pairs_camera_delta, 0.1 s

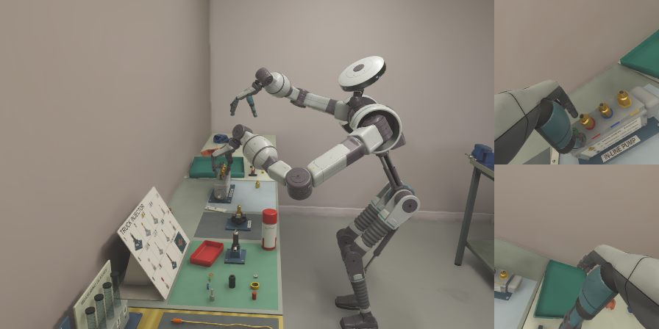R -20 -308 2346, -2 95 31, -96 -11 27, 119, tips 21 -14 152, 30 130 154, 6 130 155. L -140 39 2102, -1 95 31, 100 4 -8, 22, tips 21 -28 153, 22 -87 154, 9 -54 92. Base. Camera 834, 2 -95 -31

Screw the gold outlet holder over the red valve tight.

R: position x=+0 y=+0 z=+0 thumb thumb_x=+0 thumb_y=+0 thumb_z=+0 | L: position x=+15 y=-2 z=+10 rotation rx=-0.1 ry=-1.0 rz=-0.7 grip=-1 thumb thumb_x=+0 thumb_y=+1 thumb_z=+0 index index_x=+0 index_y=+0 index_z=+0 middle middle_x=+0 middle_y=+0 middle_z=+0 | base forward=+0 left=+0 turn_left=+0.0
